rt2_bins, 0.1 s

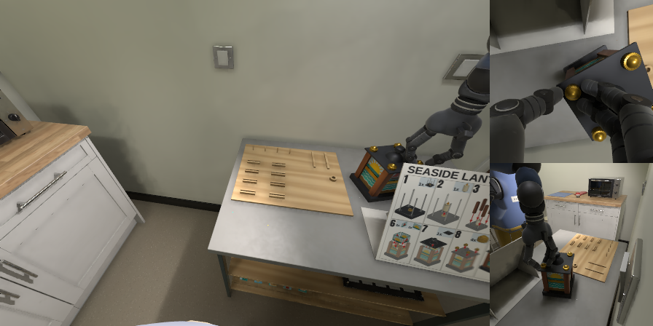R 767 -385 191, 0 0 -100, 12 99 0, 23, tips 0 -24 177, 15 24 178, -15 19 177. Base. Camera 135 20 610, 70 24 -68, 32 -95 -1

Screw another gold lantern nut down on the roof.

0 128 127 128 128 128 165 215 128 128 128 128 128 128 128 128 128 128 128 128
